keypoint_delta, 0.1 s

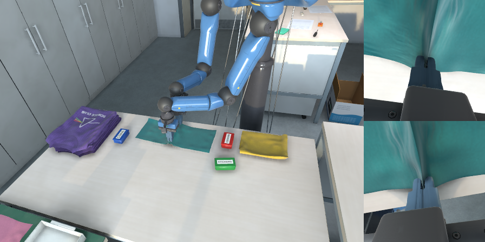R -84 872 1074, 0 100 0, -94 0 33, 4. L -133 871 936, 0 100 0, 94 0 -33, 3. Base. Camera 1713, -5 63 78, 100 8 0

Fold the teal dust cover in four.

R500498500496500501504500499 L499498500504500498495500501 B500500500
